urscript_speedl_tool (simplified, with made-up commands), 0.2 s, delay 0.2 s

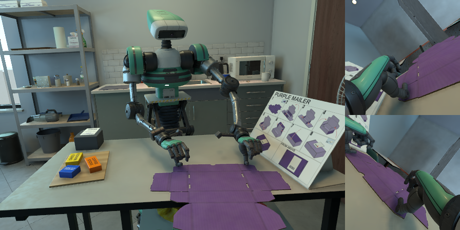R 29 425 825, 33 75 -58, 37 -66 -65, 28, tips 15 18 107, 16 77 108, 6 44 74, -10 40 66, -21 39 60. L 283 421 807, 0 70 -72, -1 72 70, 27, tips 15 -18 109, 16 -75 107, 7 -44 73, -10 -40 65, -21 -39 59. Base. Camera 456, -1 25 97, 100 5 0

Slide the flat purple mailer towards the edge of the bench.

right: speedl(in_tool([0.003, -0.015, -0.010, 0.04, 0.02, -0.01]), a=5)
right: rq_move(174)
right: set_thumb([0.004, -0.004, 0.005])
right: set_index([0.000, 0.000, 0.000])
right: set_middle([0.000, 0.000, 0.000])
right: set_ring([0.000, 0.000, 0.000])
right: set_little([0.000, 0.000, 0.000])
left: speedl(in_tool([0.008, 0.018, -0.012, 0.00, 0.00, 0.00]), a=5)
left: rq_move(177)
left: set_thumb([0.000, 0.000, 0.000])
left: set_index([0.000, 0.000, 0.000])
left: set_middle([0.000, 0.000, 0.000])
left: set_ring([0.000, 0.000, 0.000])
left: set_little([0.000, 0.000, 0.000])
set_base([0.000, 0.000, 0.00])
